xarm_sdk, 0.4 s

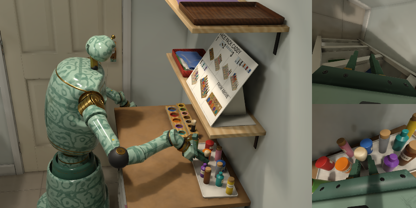R 661 -415 835, 83 -14 -54, -18 -98 -2, 21. L 410 333 622, 57 0 -82, 82 0 57, 35. Base. Camera 154 -1751 1896, 16 86 -48, 99 -16 4
right.set_servo_cartesian([660.8, -415.1, 835.2, -178.4, -57.0, -11.9])
right.set_gripper_position(162)
left.set_servo_cartesian([410.0, 332.9, 622.5, 145.6, -0.2, 90.1])
left.set_gripper_position(271)
base.move(0.0, 0.0, 0.0)

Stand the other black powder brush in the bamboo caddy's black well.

right.set_servo_cartesian([657.7, -412.5, 848.7, -178.3, -57.1, -11.9])
right.set_gripper_position(125)
left.set_servo_cartesian([410.1, 332.9, 622.5, 145.6, -0.2, 90.1])
base.move(0.0, 0.1, 0.0)
